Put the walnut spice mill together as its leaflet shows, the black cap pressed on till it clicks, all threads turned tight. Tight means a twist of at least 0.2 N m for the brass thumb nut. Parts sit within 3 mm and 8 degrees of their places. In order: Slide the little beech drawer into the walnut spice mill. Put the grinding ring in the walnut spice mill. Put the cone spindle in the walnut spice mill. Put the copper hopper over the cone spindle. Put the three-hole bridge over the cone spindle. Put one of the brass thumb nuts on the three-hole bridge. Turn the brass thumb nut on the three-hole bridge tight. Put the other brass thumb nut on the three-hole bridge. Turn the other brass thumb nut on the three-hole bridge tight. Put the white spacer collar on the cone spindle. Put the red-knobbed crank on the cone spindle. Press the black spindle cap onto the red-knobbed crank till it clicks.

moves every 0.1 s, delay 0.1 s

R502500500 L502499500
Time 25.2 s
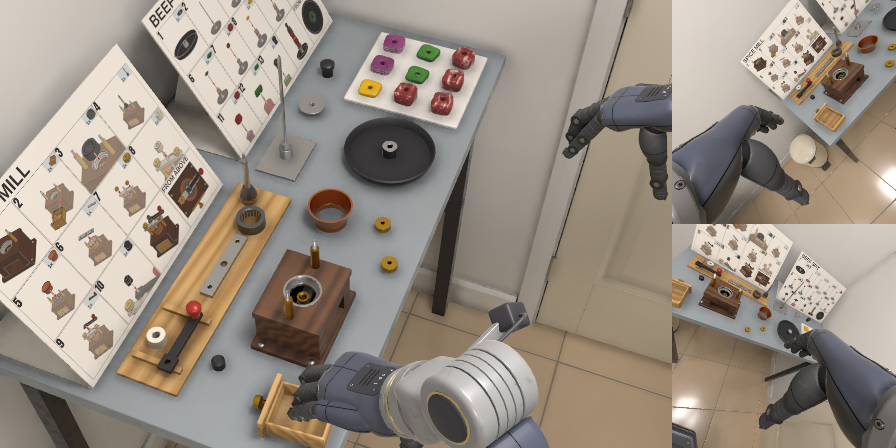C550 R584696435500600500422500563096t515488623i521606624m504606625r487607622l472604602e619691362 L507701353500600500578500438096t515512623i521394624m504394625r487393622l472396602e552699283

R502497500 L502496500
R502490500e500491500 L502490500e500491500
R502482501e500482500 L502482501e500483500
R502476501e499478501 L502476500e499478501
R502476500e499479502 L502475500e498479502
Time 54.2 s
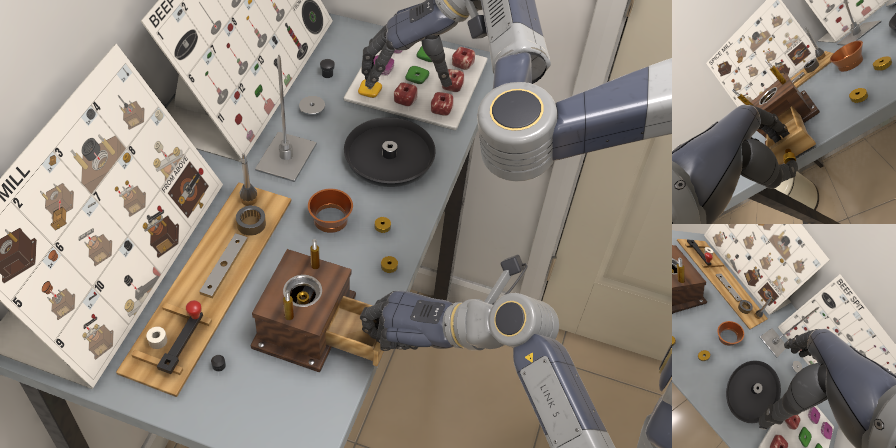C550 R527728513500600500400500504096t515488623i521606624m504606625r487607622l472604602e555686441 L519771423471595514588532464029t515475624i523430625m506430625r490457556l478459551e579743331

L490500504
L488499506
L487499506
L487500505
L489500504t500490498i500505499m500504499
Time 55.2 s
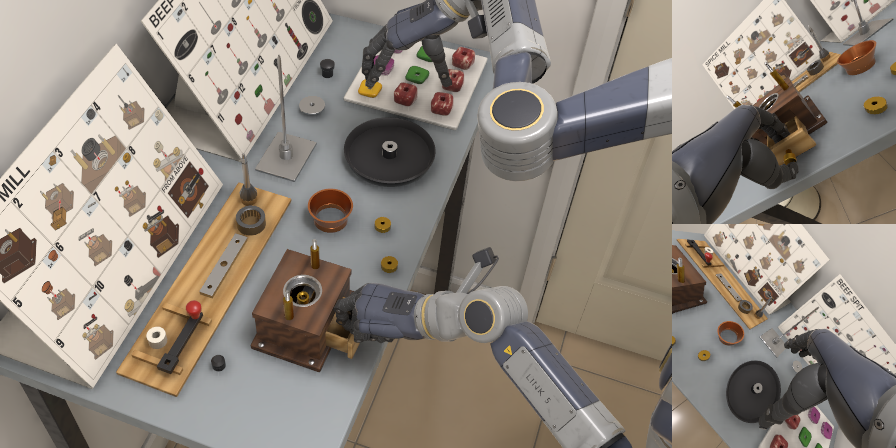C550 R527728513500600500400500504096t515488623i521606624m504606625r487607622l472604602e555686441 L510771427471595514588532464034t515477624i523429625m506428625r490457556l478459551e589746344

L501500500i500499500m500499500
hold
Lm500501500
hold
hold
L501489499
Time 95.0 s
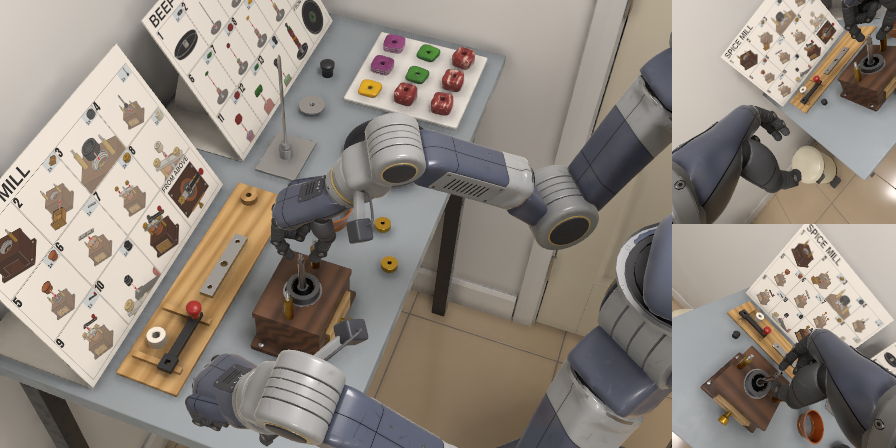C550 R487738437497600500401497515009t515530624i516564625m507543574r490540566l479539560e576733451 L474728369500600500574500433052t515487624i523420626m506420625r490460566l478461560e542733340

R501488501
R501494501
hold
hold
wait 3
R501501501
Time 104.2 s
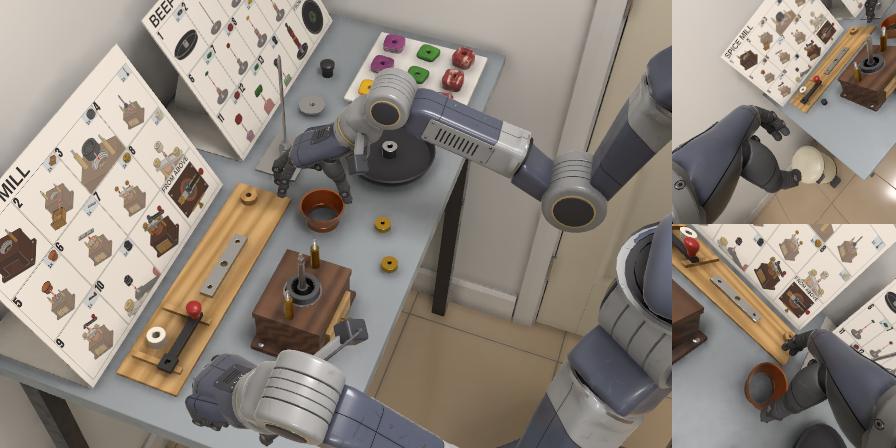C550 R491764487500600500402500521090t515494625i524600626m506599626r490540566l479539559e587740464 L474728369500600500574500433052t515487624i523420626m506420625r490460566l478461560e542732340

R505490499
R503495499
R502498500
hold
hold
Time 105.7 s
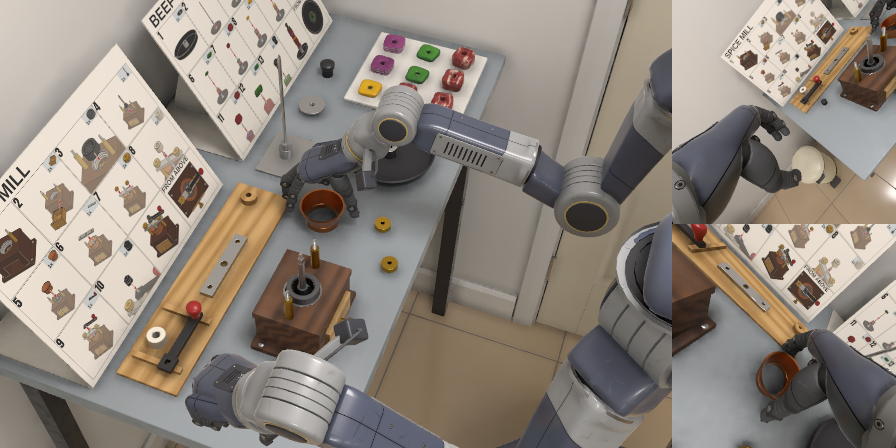C550 R493773486500600500402500521090t515494625i524600626m506599626r490540566l479539559e592742463 L474728369500600500574500433052t515487624i523420626m506420625r490460566l478461560e542732340

Rt500502500i500498500m500497500
Rt500510500i500490500m500489500
Rm500489500
Rt500509499i500491499m500489499
Rt500508499i500491499m500495499
Rt500503500i500497500m500495500
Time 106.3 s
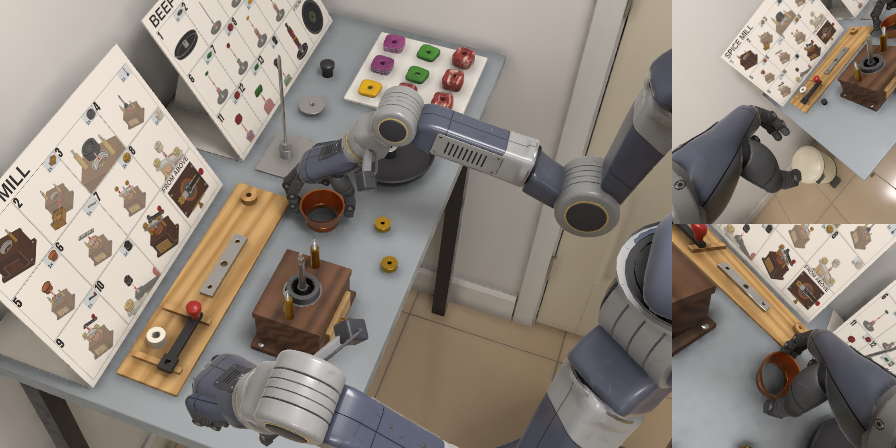C550 R493773486500600500402500521068t515505625i524589626m506587625r490540566l479539559e592742463 L474728369500600500574500433052t515487624i523420626m506420625r490460566l478461560e542732340

Ri500501500m500499500
Rt500508500i500498500m500497500r500501499l500500499
Rt500514500i499494500m500494499r500500497l500500497
Rt500515499i499493500m500493499l501500497
Rt501515499i499492500m500491499r500500497l501501497
Rr500500497l501501498
Ri500492500l500501498
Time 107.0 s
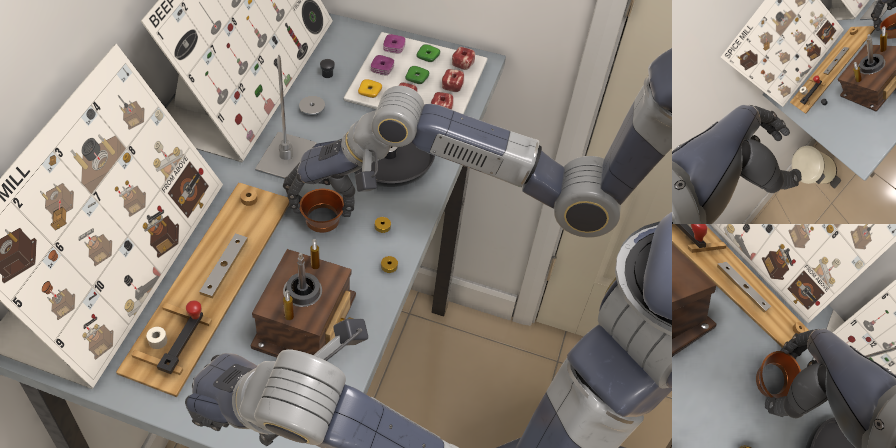C550 R493773486500600500402500521063t515508624i523586625m506586625r490540562l479539556e592742463 L474728369500600500574500433052t515487624i523420626m506420625r490460566l478461560e542732340

Rr500500497l500500498
hold
Ri499492500r500501497l500501498
hold
hold
R501498500r500501499l500501499
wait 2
Rr500501499
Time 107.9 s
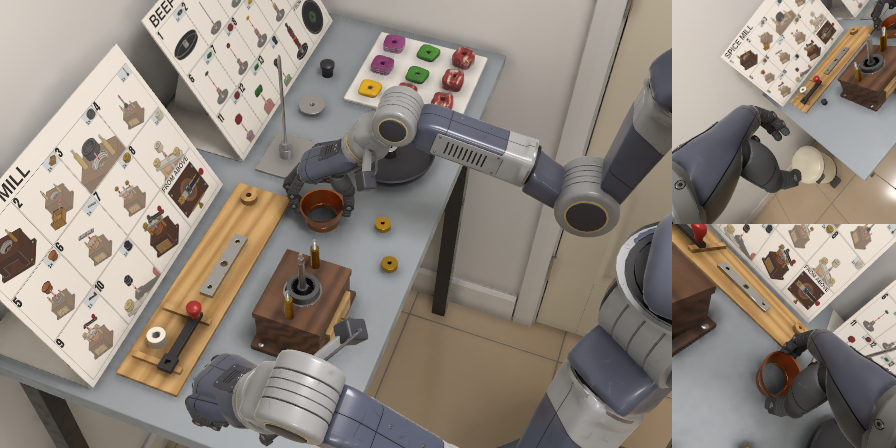C550 R493773486500600500402500521062t515508624i524586625m506585625r490542557l478542551e592742463 L474728369500600500574500433052t515487624i523420626m506420625r490460566l478461560e542732340

hold
R501494501
R501485500
R501474497
R501466493
R500462485
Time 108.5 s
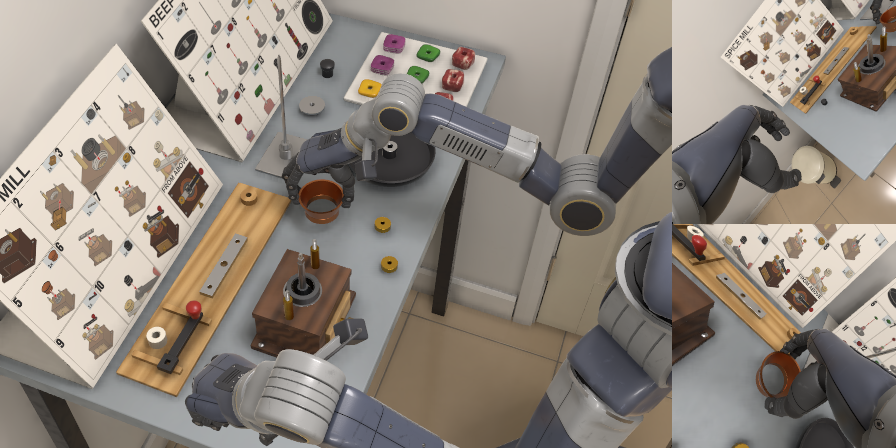C550 R493765485500600500402500521062t515508624i524586625m506585625r490542556l478542551e590741464 L474728369500600500574500433052t515487624i523420626m506420625r490460566l478461560e542732340

R498460475
R497460468
R497462464
R497464463
R497465462
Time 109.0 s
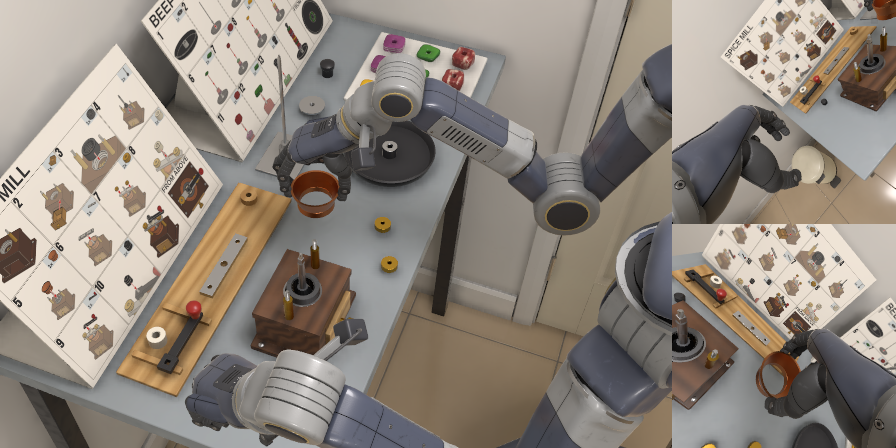C550 R491743469500600500402500521062t515508624i524586625m506585625r490542556l478542551e582737461 L474728369500600500574500433052t515487624i523420626m506420625r490460566l478461560e542732340

R497466461500499500500
R497468460
R496473458
R496480454
R497498461
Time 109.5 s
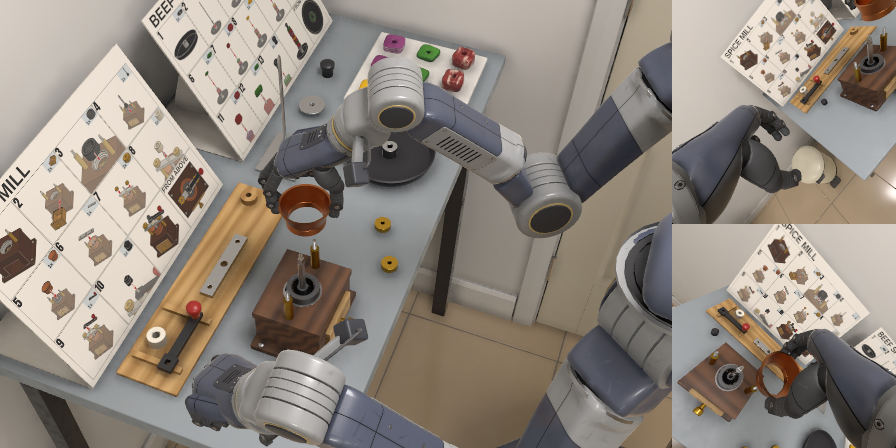C550 R488727446500600500402500520062t515508624i524586625m506585625r490542556l478542551e571730454 L474728369500600500574500433052t515487624i523420626m506420625r490460566l478461560e542732340

R499524475
R501539489
R501537497
R502530500
R502524501
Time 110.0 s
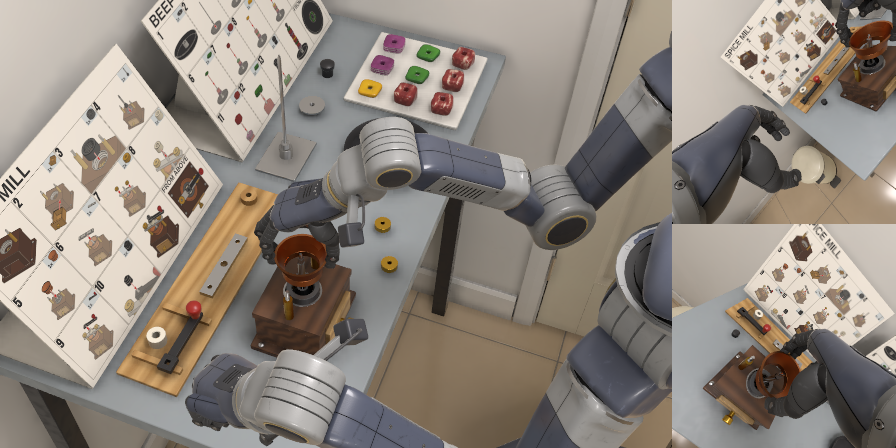C550 R487742436500600500402500520062t516508624i524586625m506585625r490542556l478542551e575732451 L474728369500600500574500433052t515487624i523420626m506420625r490460566l478461560e542732340

R501515501500500500500
R501505500
hold
R502499501
hold
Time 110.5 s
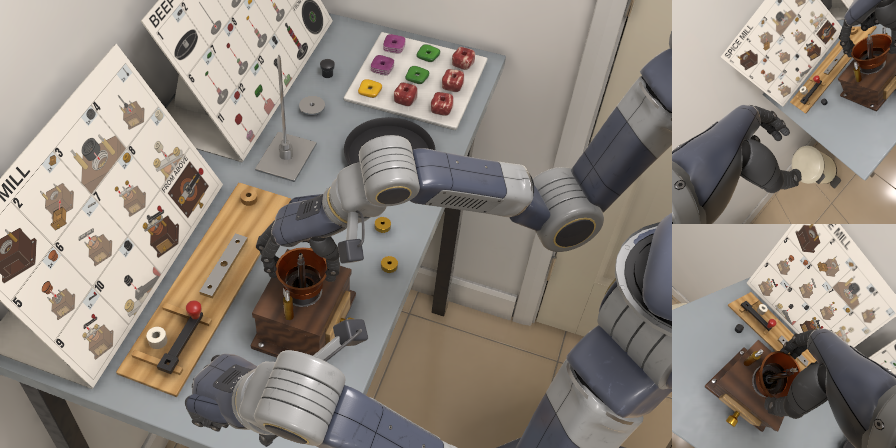C550 R487747436500600500402500520062t516508624i524586625m506585625r490542556l478542551e579735451 L473728369500600500574500433052t515487624i523420626m506420625r490460566l478461560e542732340

hold
hold
R501500501500500501500
R500502501500501501500
R500503501500501501500
R501503500
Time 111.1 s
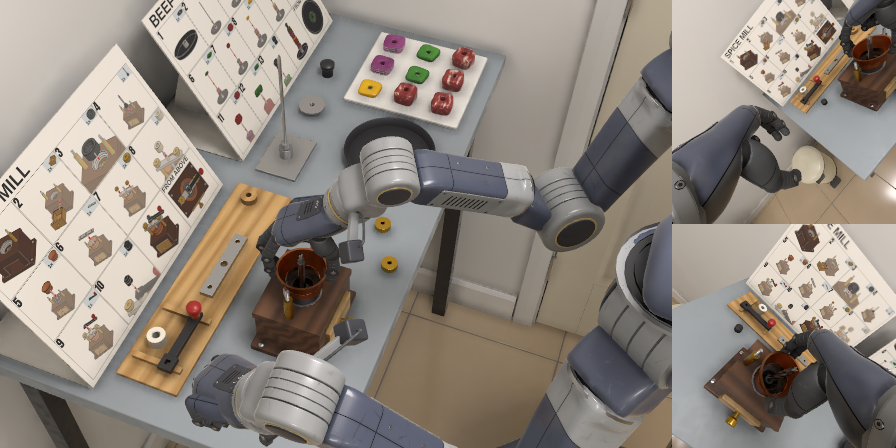C550 R487748436499600500402499521062t516508624i524586625m506585625r490542556l478542551e579735452 L474728369500600500574500433052t515487624i523420626m506420625r490460566l478461560e542732340

R502504500
R502504500
R501503500
R501503501
R501503501
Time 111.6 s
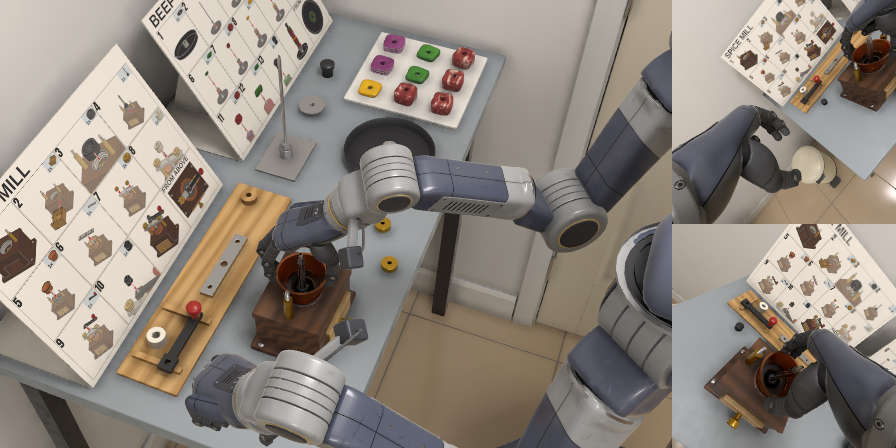C550 R487751436499600500402499521062t516508624i524586625m506585625r490542556l478542551e580736452 L474728369500600500574500433052t515487624i523420626m506420625r490460566l478461560e542732340

R502503501
hold
hold
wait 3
R502501501
hold
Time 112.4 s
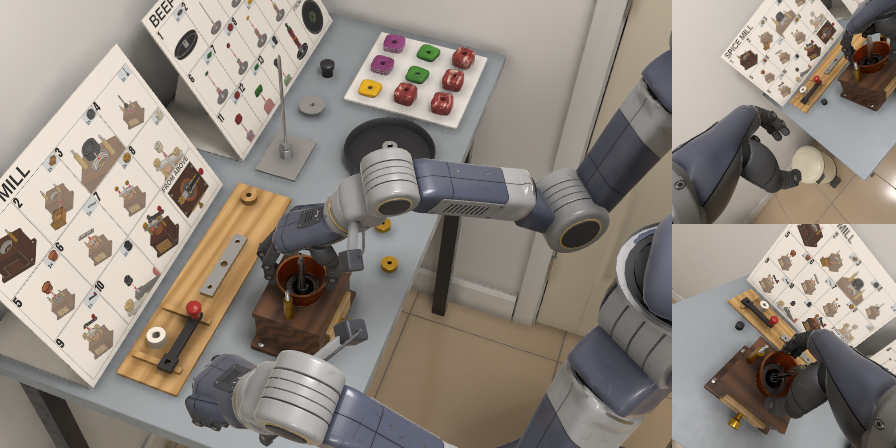C550 R487752436499600500402499521062t516508624i524586625m506585625r490542556l478542551e581736452 L474728369500600500574500433052t515487624i523420626m506420625r490460566l478461560e542732340

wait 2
Rt500507500i499496500m500496499
Rt500499500i500500501m500499500
Rt500498500i500502500m500502500
Rt500498500i500503500m500503500
Rt500497500i500504500m500504500
Rt500493500i500506500m500507500r500499502l500499501
Rt500494500i500504500m500505500r500497503l500500503
Rr500499506l500499504
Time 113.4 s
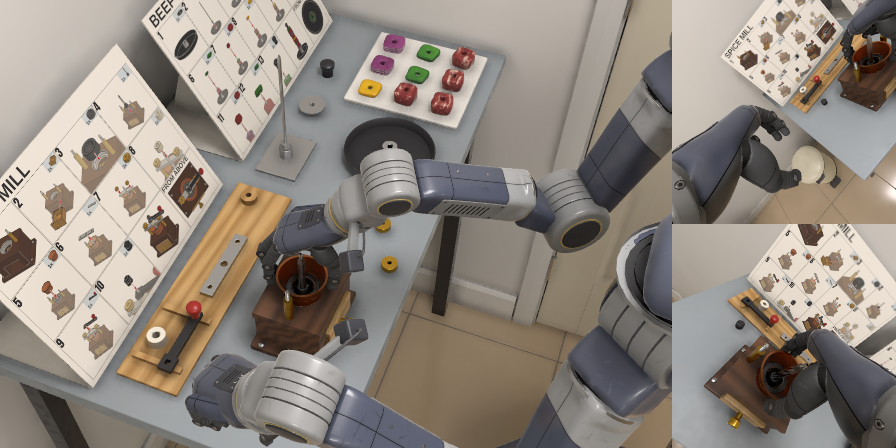C550 R487753436499600500402499521072t516503624i524591626m506590625r490542557l478542551e581736452 L474728369500600500574500433052t515487624i523420626m506420625r490460566l478461560e542732340

Rr500499504
Rr500500503l501498504
Rr500500502
Rr500500502l501499503
Rr500500502
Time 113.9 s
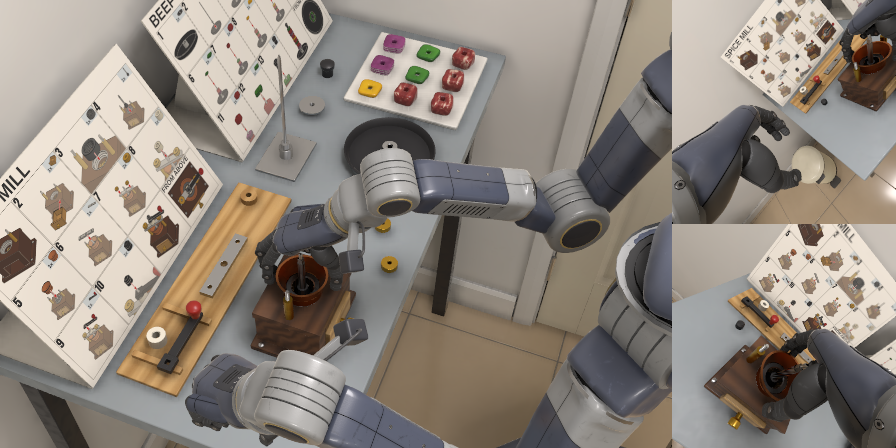C550 R487753436499600500402499521078t515500624i524593626m506593625r490540563l479539558e581736452 L474728369500600500574500433052t515487624i523420626m506420625r490460566l478461560e542732340

Rt500501500r500500502
Rr500500502l500500501
R501494500
R501485500
R501473500
R501462501500500499500
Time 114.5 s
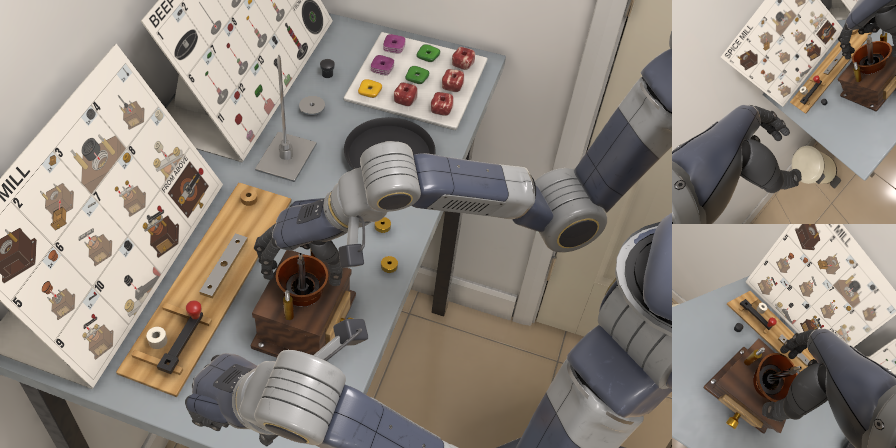C550 R487748436499600500402499521077t516500624i524593626m506593625r490540566l479539560e580735452 L474728369500600500574500433052t515487624i523420626m506420625r490460566l478461560e542732340

R501462501e481486491
R501469501
R502480500
hold
hold
